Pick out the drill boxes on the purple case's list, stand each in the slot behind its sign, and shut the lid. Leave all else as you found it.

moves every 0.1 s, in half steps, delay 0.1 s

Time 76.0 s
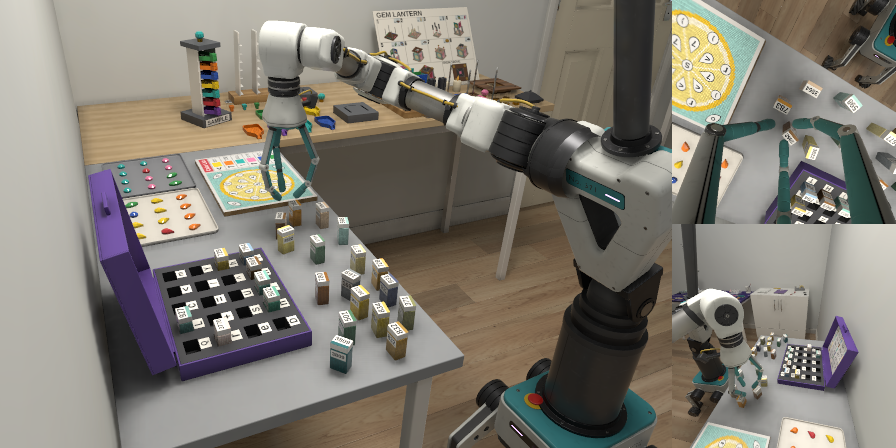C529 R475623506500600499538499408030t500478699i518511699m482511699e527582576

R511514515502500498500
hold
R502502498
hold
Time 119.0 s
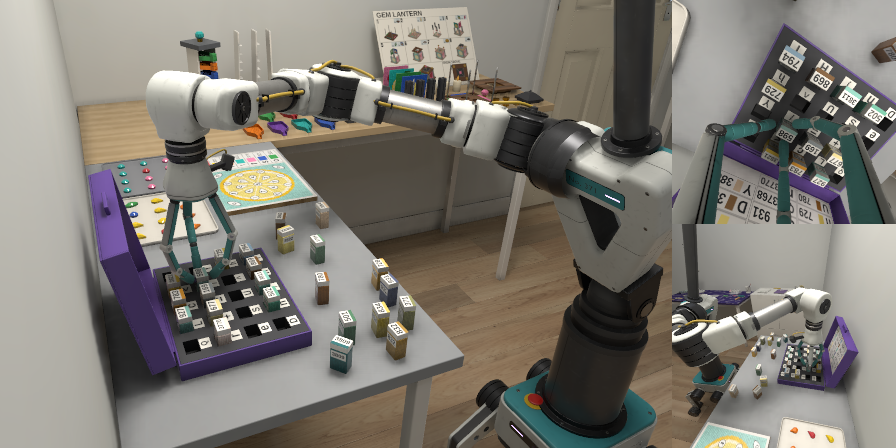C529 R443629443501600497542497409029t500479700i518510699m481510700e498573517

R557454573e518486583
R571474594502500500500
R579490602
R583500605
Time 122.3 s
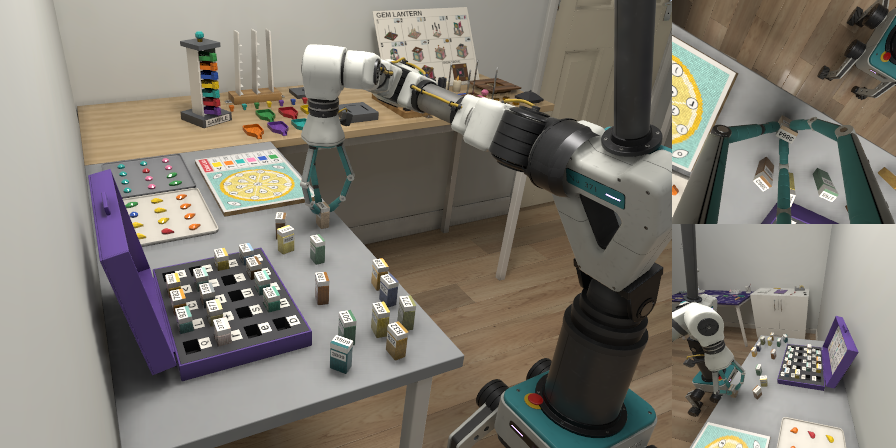C529 R493633509500600500541500409018t500487698i515508699m486508699e537587585

R494408489t500507498i487494496
R481398476e455462462
R455416450m513494495e438454446
R433448427e429450426
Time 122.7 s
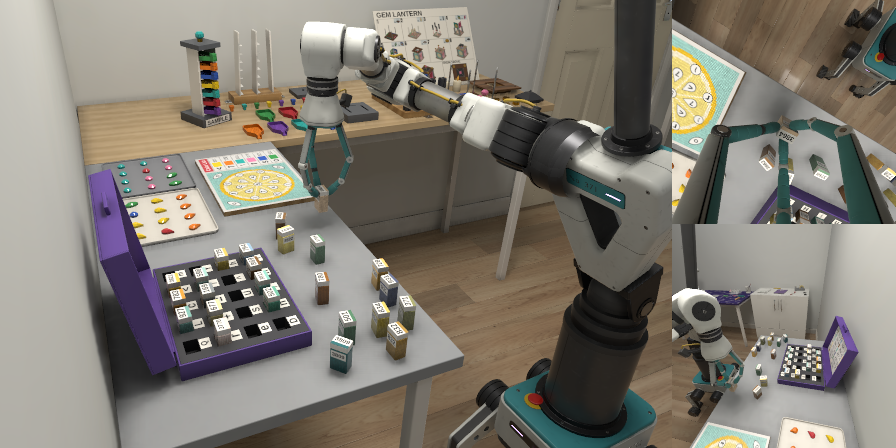C529 R491619507500600500541500409017t500487698i514508699m486507699e531581580

R418476412
R411492404
R409496404
R409498404
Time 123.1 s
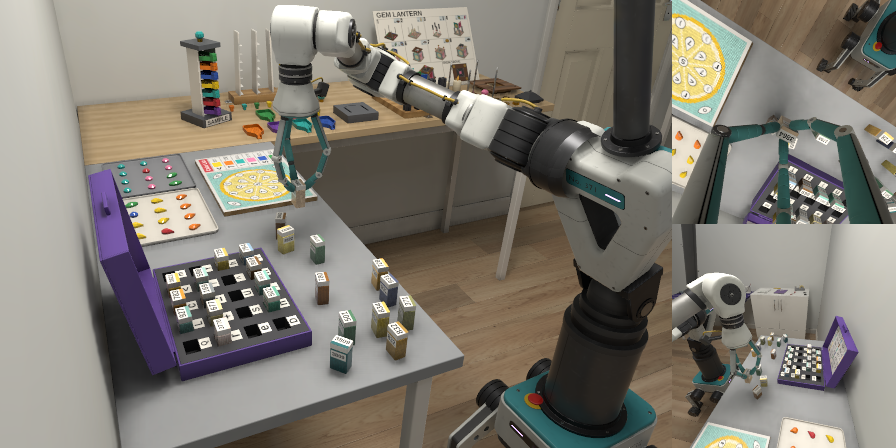C529 R479614495501600500541500409017t500487698i514508699m486507699e521576569

R409500404e439476400
R409498404
R411498404500502502500i486495495m514495495
R411498404
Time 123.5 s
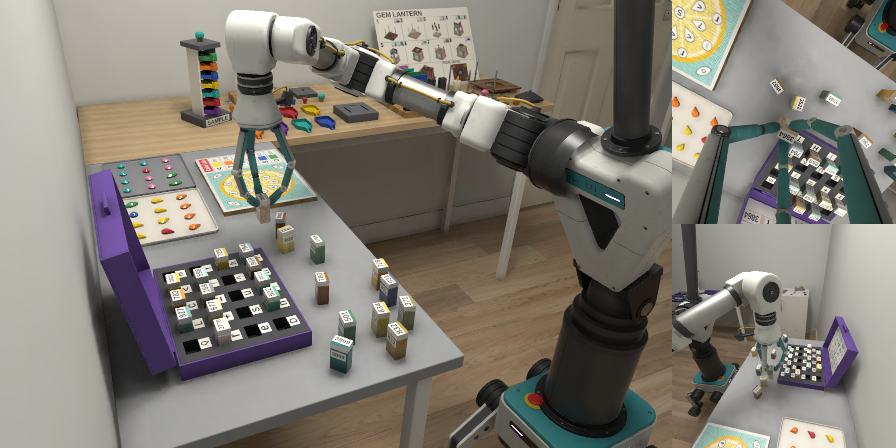C529 R463615479501600500541500409017t500487698i514508699m486507699e510571552

R409500404
R411498404e463490374
R422498415e472488380
R435498428
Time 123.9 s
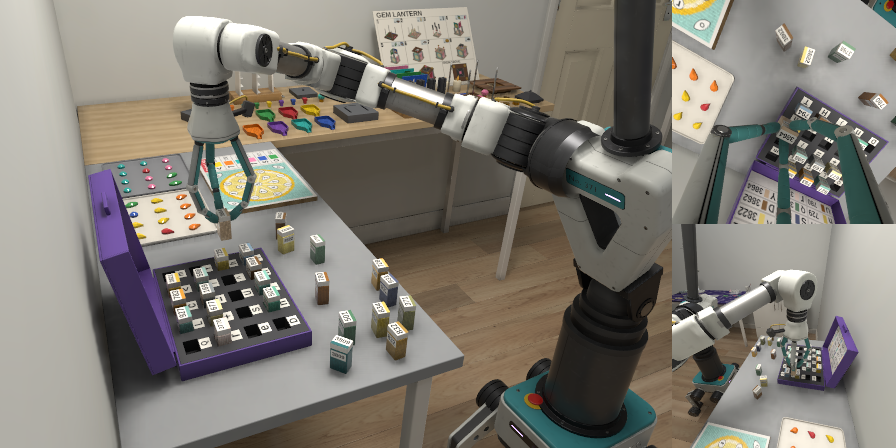C529 R447615463501600500540500408017t500487698i514508699m486508699e502569532

R458502455
R481510476
R495512493
hold
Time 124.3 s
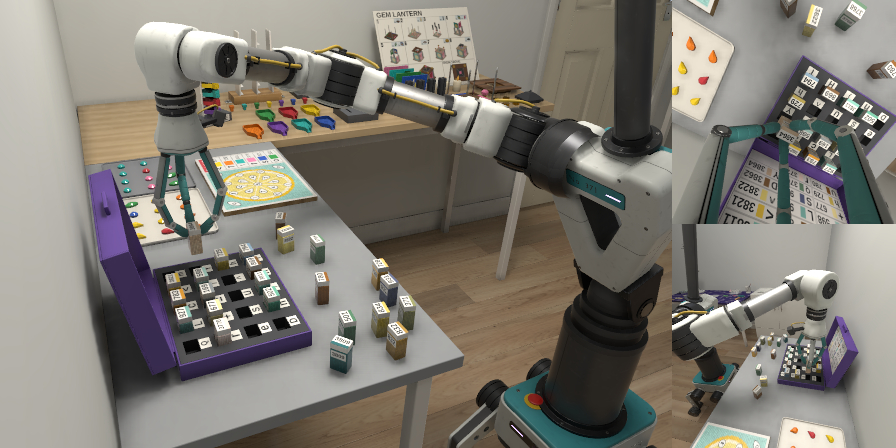C529 R438616454501600500540500408017t500487698i514508699m486508699e500568519

R504500501500500502500
hold
hold
R504516503494502499500
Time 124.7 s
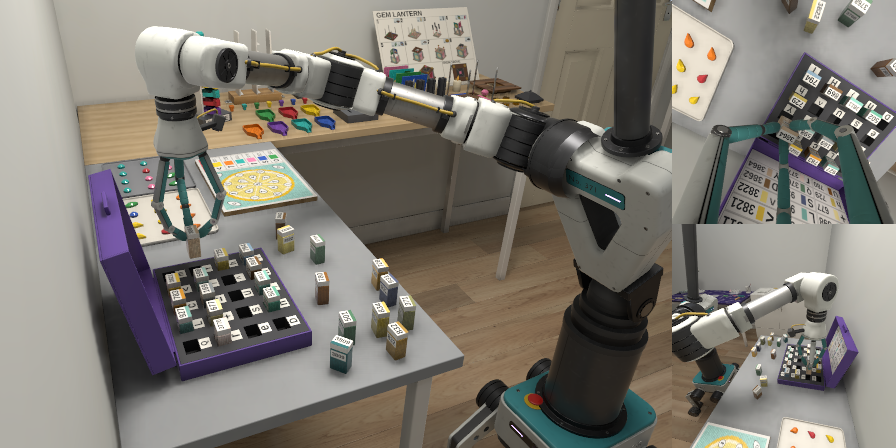C529 R438617454500600500540500408017t500487698i514508699m486508699e500568519

R501534504491502496500
R501546506491502496500t500506499i485495495m515495495
R500544502
R504540501
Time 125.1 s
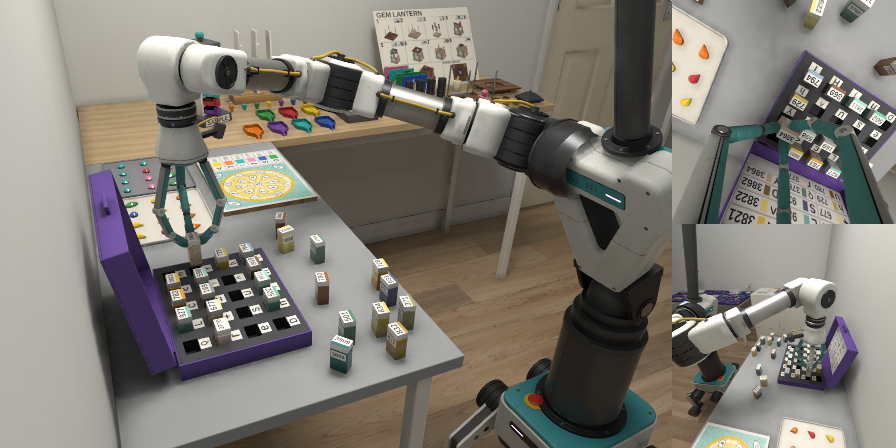C529 R438623454502600496539496408017t500487699i514508699m486508699e499573523

R504536499
R504534499e497518504
R502530498e500510502
R502518498e498508498
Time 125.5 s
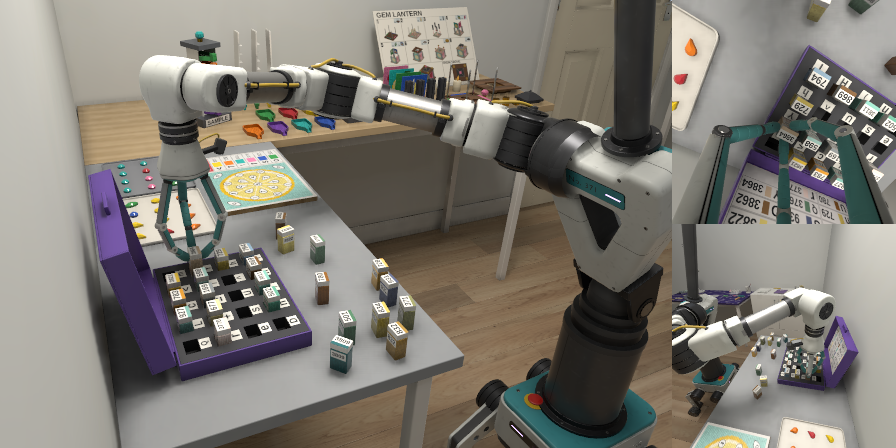C529 R438629454502600495539495408017t500487699i514508699m486508699e499575524

hold
hold
hold
hold
